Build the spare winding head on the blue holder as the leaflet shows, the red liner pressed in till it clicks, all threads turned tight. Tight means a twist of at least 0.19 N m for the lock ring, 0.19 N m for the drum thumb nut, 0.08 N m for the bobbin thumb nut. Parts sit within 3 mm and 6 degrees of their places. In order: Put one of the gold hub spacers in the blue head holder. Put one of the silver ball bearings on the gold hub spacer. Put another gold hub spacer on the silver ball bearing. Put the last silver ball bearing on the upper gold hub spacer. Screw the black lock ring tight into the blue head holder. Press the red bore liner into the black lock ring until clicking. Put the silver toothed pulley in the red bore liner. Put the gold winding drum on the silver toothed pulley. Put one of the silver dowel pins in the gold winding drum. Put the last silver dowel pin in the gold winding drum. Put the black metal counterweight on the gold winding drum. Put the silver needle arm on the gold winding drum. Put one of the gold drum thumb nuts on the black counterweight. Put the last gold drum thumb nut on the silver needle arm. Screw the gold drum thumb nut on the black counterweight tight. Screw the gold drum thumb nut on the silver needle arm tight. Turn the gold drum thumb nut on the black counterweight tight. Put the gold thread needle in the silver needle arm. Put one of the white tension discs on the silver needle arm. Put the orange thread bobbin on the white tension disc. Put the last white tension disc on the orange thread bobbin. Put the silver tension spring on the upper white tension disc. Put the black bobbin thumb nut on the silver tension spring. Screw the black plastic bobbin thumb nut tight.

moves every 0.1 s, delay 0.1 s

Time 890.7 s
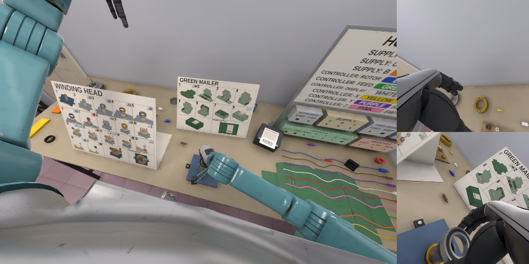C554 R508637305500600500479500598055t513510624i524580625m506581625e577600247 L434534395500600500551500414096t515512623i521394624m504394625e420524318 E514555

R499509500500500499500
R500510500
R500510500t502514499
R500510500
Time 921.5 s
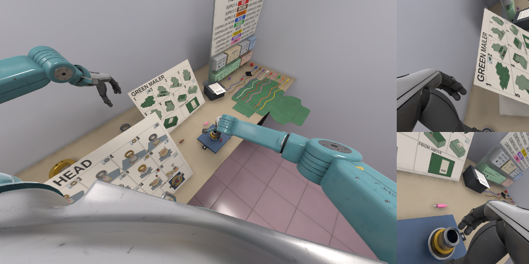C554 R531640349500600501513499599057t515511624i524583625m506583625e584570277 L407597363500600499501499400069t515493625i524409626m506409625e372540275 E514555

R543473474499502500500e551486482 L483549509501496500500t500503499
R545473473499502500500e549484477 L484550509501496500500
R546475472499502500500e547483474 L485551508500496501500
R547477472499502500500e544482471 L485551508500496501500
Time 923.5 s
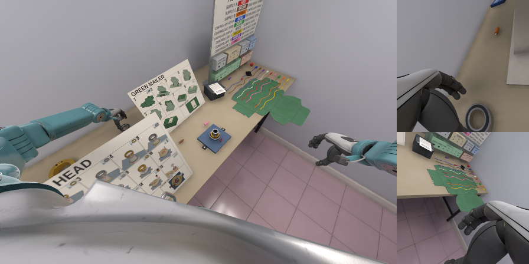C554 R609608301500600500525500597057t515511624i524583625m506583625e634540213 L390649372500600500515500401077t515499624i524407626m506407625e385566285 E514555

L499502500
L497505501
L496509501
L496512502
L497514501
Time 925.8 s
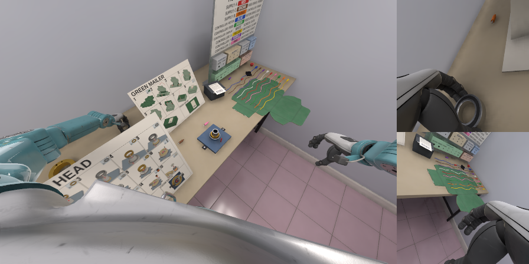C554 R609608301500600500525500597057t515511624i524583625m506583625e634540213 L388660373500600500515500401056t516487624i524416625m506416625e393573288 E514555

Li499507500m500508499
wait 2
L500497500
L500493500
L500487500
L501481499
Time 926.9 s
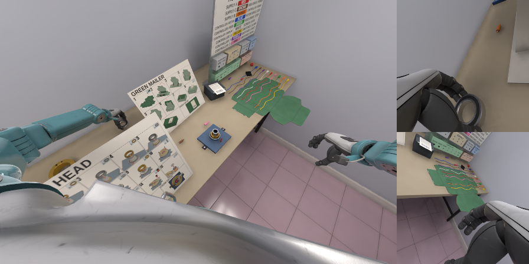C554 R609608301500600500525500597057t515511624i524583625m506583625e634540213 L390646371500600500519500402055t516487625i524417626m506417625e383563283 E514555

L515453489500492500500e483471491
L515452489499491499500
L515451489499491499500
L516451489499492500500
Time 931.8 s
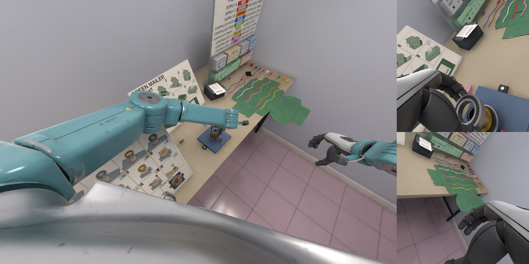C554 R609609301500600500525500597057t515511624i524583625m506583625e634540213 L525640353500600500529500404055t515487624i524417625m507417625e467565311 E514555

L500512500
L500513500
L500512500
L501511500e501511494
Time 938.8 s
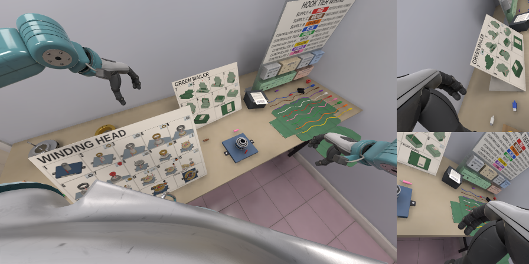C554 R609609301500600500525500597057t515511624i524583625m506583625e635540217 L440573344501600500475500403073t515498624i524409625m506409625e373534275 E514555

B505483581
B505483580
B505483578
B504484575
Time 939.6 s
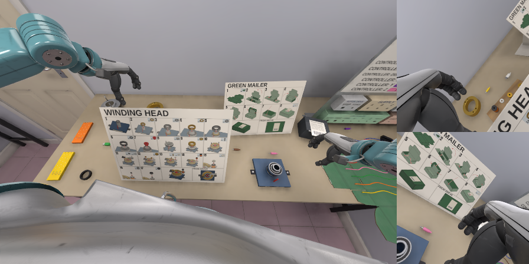C554 R609609301500600500525500597057t515511624i524583625m506583625e635541216 L440573344501600500475500403073t515498624i524409625m506409625e373534276 E514555

B502490545
B501492537
B501494528
B501496519
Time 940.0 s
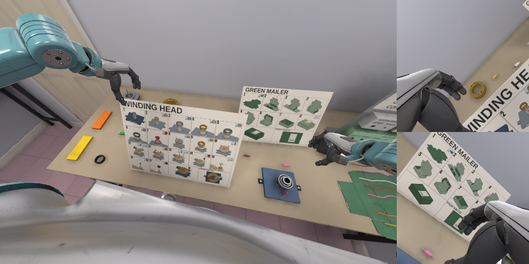C554 R609609301500600500525500597057t515511624i524583625m506583625e634541214 L440573344501600500475500403073t515498624i524409625m506409625e373534278 E514555

B501498510
hold
hold
L499500500t500499500i499502500
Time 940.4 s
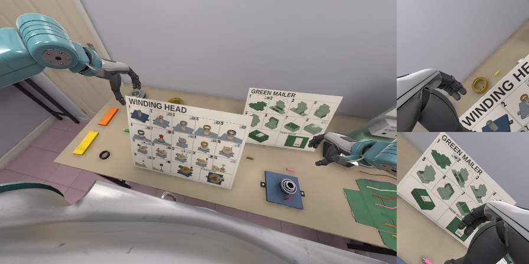C554 R609609301500600500525500597057t515511624i524583625m506583625e634540213 L440574344501600500475500403073t515498624i524409625m506409625e374534279 E514555

L494501498500499500500t500498500i499501500
L487502496500498500500t500494500i499503500m500502499
L476503493500496500500t500497500i500503500m500502500
L465506490500494500500t500498500i500502500m500501500
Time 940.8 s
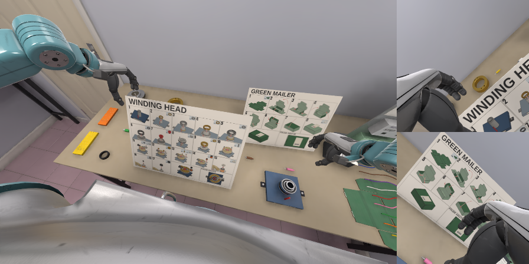C554 R609609301500600500525500597057t515511624i524583625m506583625e634540213 L436574343501600500477500403069t515494624i523411625m506410625e371533274 E514555

L458513488500492500500t500493500i500505500m500504500
L456520487500492500500t500499500i500501500m500501500
L458529488500493500500t500495500i500503500m500503500
L462538490500493500500t500503500i500499500m500501500
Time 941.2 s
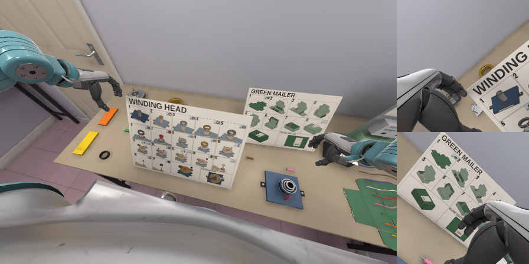C554 R609609301500600500525500597057t515511624i524583625m506583625e634540213 L419580339501600501487501401062t515490624i523415625m506413625e367531257 E514555

L467544491500494500500t500502500
L469546491500495501500e499500486
L469547491500494501500e499503490
L470547492500494500500
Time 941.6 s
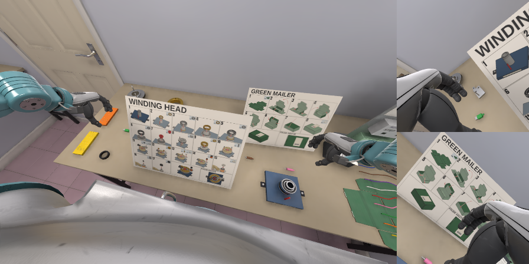C554 R609609301500600500525500597057t515511624i524583625m506583625e634540213 L405599335500600500496500400063t515492624i523414625m506414625e366531250 E514555

L470548491500495500500
L470548491500495500500
L470548491500495500500
L470547492500494500500
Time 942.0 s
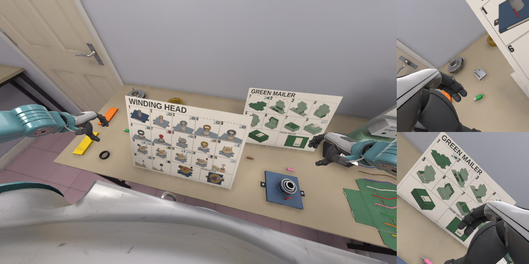C554 R609609301500600500525500597057t515511624i524583625m506583625e634540213 L392619331500600500504500400063t515492624i523414625m506414625e367532252 E514555

L469547492500494500500
L470546492500495501500
L473542492500495501500
L477535494500496500500e504510522
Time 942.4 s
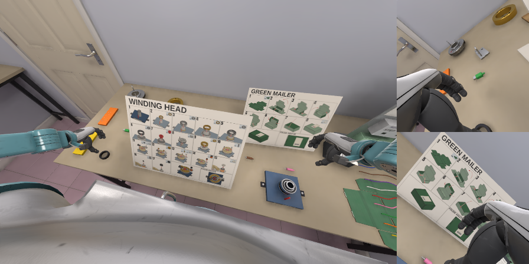C554 R609609301500600500525500597057t515511624i524583625m506583625e634540213 L379639328500600500511500401063t515492624i523414625m506414625e367538259 E514555

L483525496500497500500
L490517496
L496508499
L499503499500499500500
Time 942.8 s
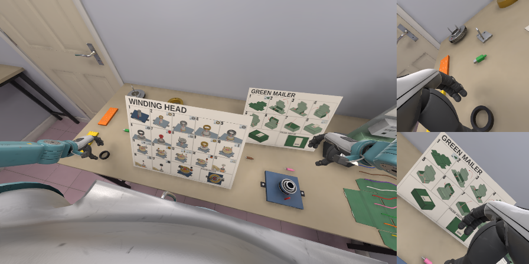C554 R609609301500600500525500597057t515511624i524583625m506583625e634540213 L373649326500600500515500401063t515492624i523414625m506414625e369540265 E514555

hold
hold
L500502501
L500505502
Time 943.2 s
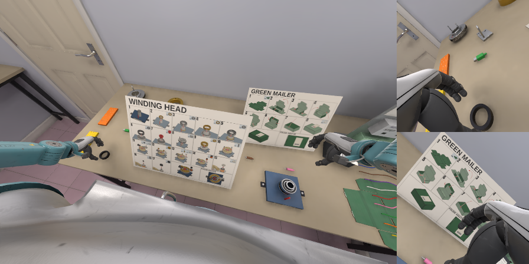C554 R609609301500600500525500597057t515511624i524583625m506583625e634540213 L373649326500600500515500401063t515492624i523414625m506414625e369540265 E514555

L500509503
L500513502500500501500
L500515501
L500515501e507509514
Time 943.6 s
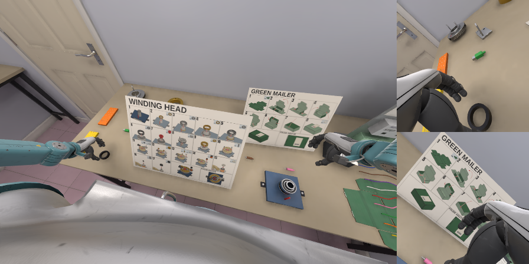C554 R609609301500600500525500597057t515511624i524583625m506583625e634540213 L373653327500600500515500401063t515492624i523414625m506414625e371542272 E514555

L500515501e505512509
L500514499t500497500i500503500m500503500e505511509
L500510500t500498500i500502500m500501500e504508507
L500506501t500493500i500504500m500503500
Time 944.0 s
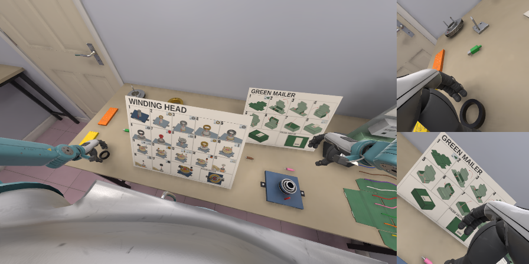C554 R609609301500600500525500597057t515511624i524583625m506583625e634540213 L373659327500600500515500401061t515491624i523415625m506415625e373546276 E514555

L500504500t500497500m500503500
L500501500t500495500i500503500
Lt501491499i500505500m500505499
Lt501489499i500506500m500506499
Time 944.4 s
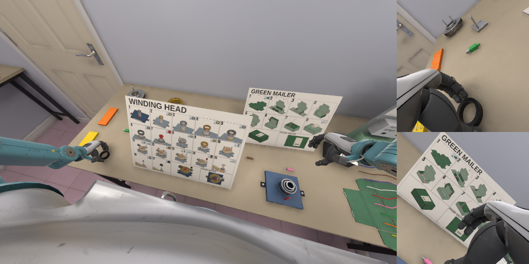C554 R609609301500600500525500597057t515511624i524583625m506583625e634540213 L373661327499600500515500401054t515486624i523419625m506417625e374546276 E514555

Lt501488499i500507500m500507499
Lt500490499i500507500m500506500
Lt500490498i500509499m500506499
Lt500489498m500507499
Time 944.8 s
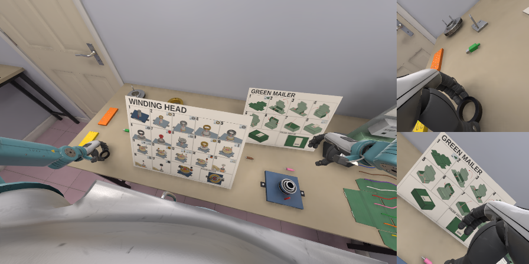C554 R609609301500600500525500597057t515511624i524583625m506583625e634540213 L373660327499600500515500401043t516480624i524422626m506422625e374546276 E514555

Li499509499
Lt501488498i499508499
hold
L500499500
L500497500
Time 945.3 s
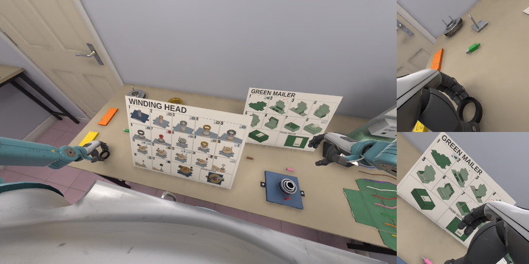C554 R609609301500600500525500597057t515511624i524583625m506583625e634540213 L373660327500600500515500401042t515481624i524423625m506424625e374546276 E514555

L500492500
L500486500
L500478500
L500470500
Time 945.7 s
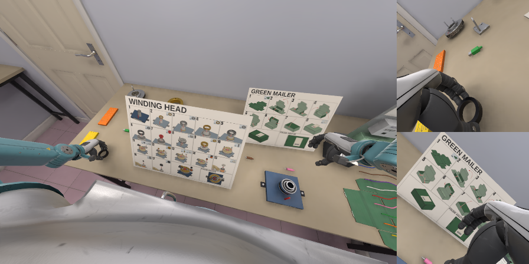C554 R609609301500600500525500597057t515511624i524583625m506583625e634540213 L373655327499600500516500401042t515481624i524423625m506424625e371543272 E514555

L500462500e488481467
Re501498501 L500455500e491476467
Re500500501 L500450499e494471471
L500448500500500500500
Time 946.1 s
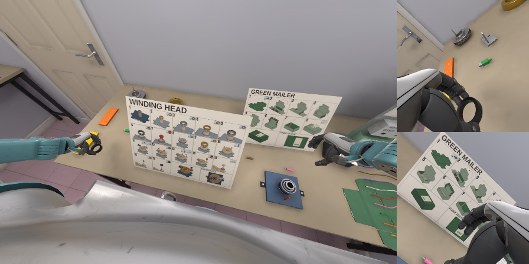C554 R609609301500600500525500597057t515511624i524583625m506583625e634540213 L373637327499600500516500401042t515481624i524423625m506424625e367533259 E514555

L500450502
L500456501
L500465500t502488498
L500476500
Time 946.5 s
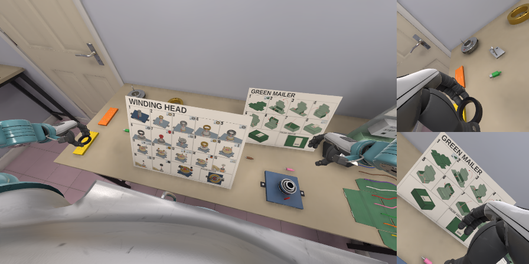C554 R609609301500600500525500597057t515511624i524583625m506583625e634540213 L373618327499600500516500401042t515481624i524423625m506424625e368520252 E514555

L500487500
L500495500
hold
hold
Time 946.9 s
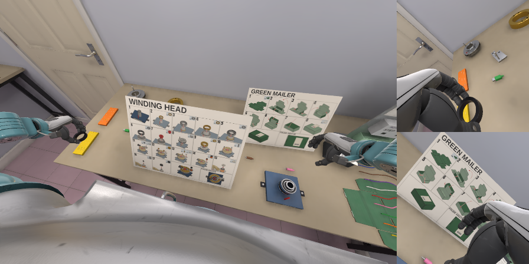C554 R609609301500600500525500597057t515511624i524583625m506583625e634540213 L373615327500600500516500401042t516481624i524423625m506424625e368517252 E514555

hold
B500496500
B499488501
L501499500 B498479501
B497470500
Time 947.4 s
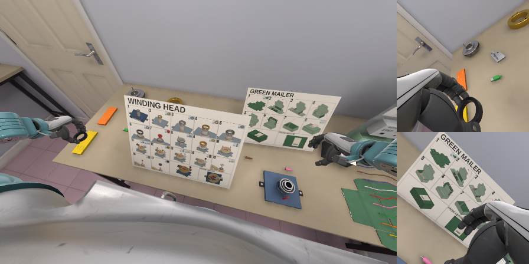C554 R610609301500600500525500597057t515511624i524583625m506583625e635540213 L373615327500600500516500401042t516481624i524423625m506424625e369517252 E514555

B496462500
B495455500
B495450500
B494444500
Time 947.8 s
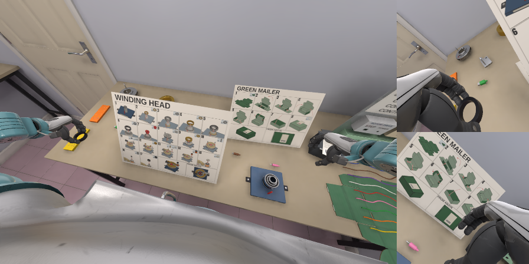C554 R609609301500600500525500597057t515511624i524583625m506583625e634540213 L373615327500600500516500401042t516481624i524423625m506424625e369517252 E514555

B494439500
B494435500
B493433500
B493432501
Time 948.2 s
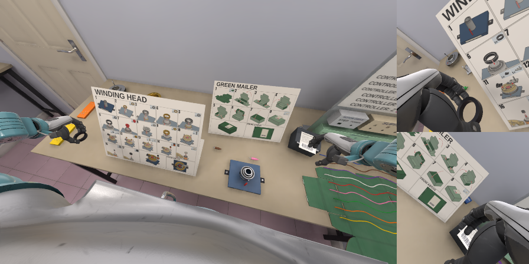C554 R609609301500600500525500597057t515511624i524583625m506583625e634540213 L373615327500600500516500401042t516481624i524423625m506424625e368517252 E514555

B493431501
B493431500
B493433500
B494436500
